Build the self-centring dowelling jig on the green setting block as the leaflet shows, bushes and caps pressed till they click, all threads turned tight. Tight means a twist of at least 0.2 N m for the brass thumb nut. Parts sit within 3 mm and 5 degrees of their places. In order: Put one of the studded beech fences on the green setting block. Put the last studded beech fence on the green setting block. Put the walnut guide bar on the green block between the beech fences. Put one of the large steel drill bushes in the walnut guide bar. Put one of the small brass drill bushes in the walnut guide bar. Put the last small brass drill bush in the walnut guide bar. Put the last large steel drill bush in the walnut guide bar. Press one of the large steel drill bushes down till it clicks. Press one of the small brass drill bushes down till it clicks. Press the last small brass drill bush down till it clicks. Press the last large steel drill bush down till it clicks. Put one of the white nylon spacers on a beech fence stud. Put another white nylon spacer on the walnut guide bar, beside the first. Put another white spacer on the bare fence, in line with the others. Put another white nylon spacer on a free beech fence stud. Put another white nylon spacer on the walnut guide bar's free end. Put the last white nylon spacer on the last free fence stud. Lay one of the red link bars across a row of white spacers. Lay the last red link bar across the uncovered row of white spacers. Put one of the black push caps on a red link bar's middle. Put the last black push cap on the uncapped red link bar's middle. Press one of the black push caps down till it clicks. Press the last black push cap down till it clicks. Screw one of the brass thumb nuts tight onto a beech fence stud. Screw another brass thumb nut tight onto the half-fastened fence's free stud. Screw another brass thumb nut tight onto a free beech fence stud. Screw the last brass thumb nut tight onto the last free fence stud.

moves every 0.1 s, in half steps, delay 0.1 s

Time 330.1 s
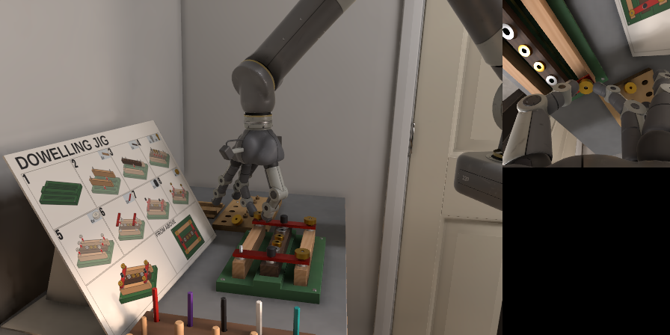C513 R503577472503600500440502580022t500476676i530611668m500521678r470611668e569444441

R500500500504610499500
R501500498504610499500
R501500498504610499500
R500500500504610499500
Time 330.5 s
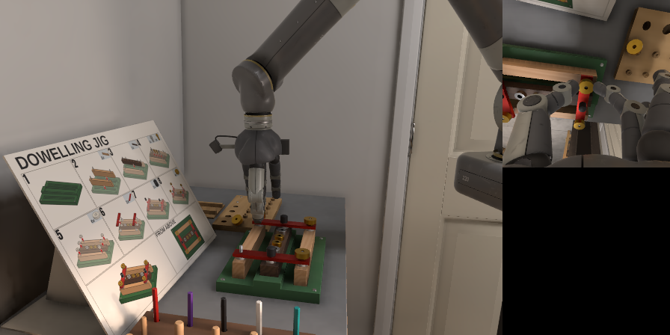C513 R503577472503600499522500598022t500476676i530611668m500521678r470611668e567448431

R500500500504610499500
R500500500503610499500
R500500500503610499500e488544443
R500500500504610499500
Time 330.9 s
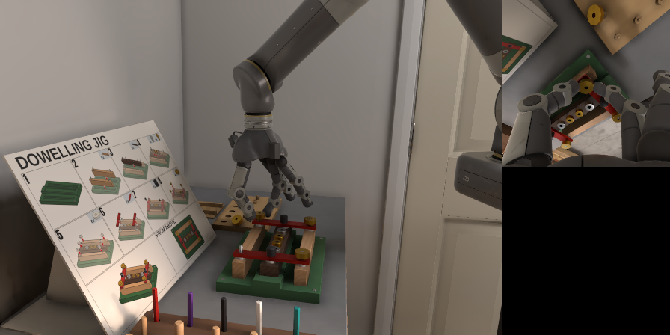C513 R503577472503600499588498547022t500476676i530611668m500521678r470611668e565454420

R501500498504602499500
R500500500503562499500
R500500500500520500500
R500500500500502500500
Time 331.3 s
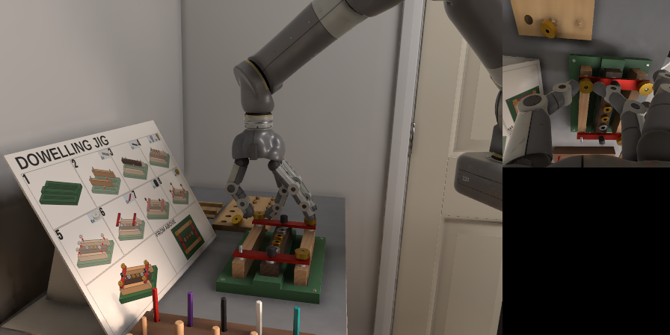C513 R503577472503600499598497479022t500476676i530611668m500521678r470611668e563464410

hold
Rt500502499m500496499
R500500500500494500500t500501500m500499500
R500500500500482500500t500499500m500501500
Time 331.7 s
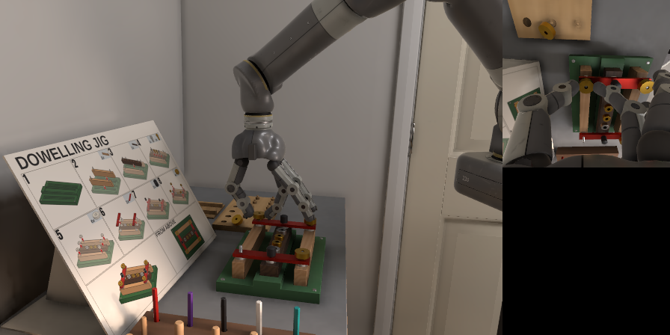C513 R503577472503600499598497478022t500476676i530611668m500521678r470611668e563464410

R500500500498444499500t500498500m500502500
R500500500496408501500t500496500m500503500
R501500503496392501500m500503500
R502500501497390501500
